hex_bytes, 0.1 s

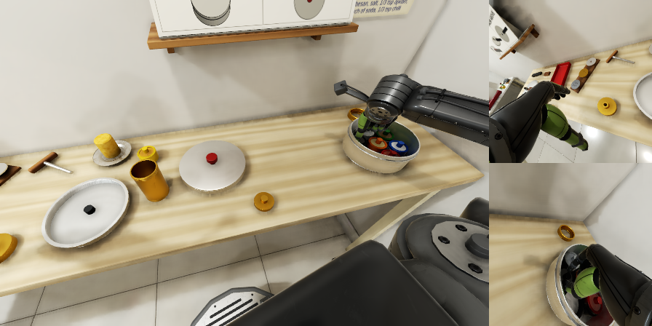R 352 397 460, 3 100 5, 63 -6 77, 8, tips 15 30 124, 15 64 125, 7 44 70, -10 40 61, -22 40 56. L -541 255 63, -2 100 2, 80 3 -60, 96, tips 15 12 123, 21 -106 124, 4 -106 125, -13 -107 122, -28 -104 102. Base. Camera 451, 0 75 66, 100 0 0

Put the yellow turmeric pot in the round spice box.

802806784800800800E9D80080080080080080080180180C800800800800800800800800800800800800000800800800800800800800800800800800800800800800800800800
